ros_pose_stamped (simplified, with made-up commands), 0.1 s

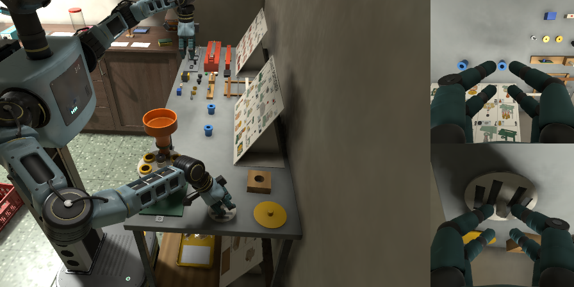R 587 -156 887, 47 19 -86, -38 93 0, 20, tips 19 -18 131, 19 18 131, -19 18 131, -19 -18 131. L 406 400 1146, 0 -1 -100, 1 100 -1, 15, tips 19 16 131, 19 -15 131, -19 -15 131, -19 15 131. Base. Camera 588 -749 1631, -5 77 -64, 100 6 0
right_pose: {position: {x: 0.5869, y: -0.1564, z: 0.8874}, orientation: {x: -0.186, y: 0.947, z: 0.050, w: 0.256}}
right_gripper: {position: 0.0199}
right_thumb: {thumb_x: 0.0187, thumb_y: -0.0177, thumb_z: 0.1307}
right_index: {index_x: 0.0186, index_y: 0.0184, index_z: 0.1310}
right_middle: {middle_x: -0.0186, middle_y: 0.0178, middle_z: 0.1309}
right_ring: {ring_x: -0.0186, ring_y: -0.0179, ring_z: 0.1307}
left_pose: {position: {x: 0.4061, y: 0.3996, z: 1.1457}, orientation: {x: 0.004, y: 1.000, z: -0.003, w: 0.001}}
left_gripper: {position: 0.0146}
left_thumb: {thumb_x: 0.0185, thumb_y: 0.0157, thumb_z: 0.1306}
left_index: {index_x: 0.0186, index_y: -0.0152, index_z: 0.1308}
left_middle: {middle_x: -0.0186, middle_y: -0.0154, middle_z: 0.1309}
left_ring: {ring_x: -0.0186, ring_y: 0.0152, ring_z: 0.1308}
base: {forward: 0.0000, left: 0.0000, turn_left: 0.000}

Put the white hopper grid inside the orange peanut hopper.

right_pose: {position: {x: 0.5874, y: -0.1569, z: 0.8863}, orientation: {x: -0.186, y: 0.947, z: 0.049, w: 0.256}}
right_gripper: {position: 0.0119}
right_thumb: {thumb_x: 0.0187, thumb_y: -0.0137, thumb_z: 0.1307}
right_index: {index_x: 0.0186, index_y: 0.0134, index_z: 0.1310}
right_middle: {middle_x: -0.0186, middle_y: 0.0138, middle_z: 0.1309}
right_ring: {ring_x: -0.0186, ring_y: -0.0139, ring_z: 0.1307}
left_pose: {position: {x: 0.4064, y: 0.3994, z: 1.1457}, orientation: {x: 0.005, y: 1.000, z: -0.003, w: 0.001}}
left_index: {index_x: 0.0186, index_y: -0.0157, index_z: 0.1309}
left_middle: {middle_x: -0.0186, middle_y: -0.0155, middle_z: 0.1308}
left_ring: {ring_x: -0.0186, ring_y: 0.0149, ring_z: 0.1309}
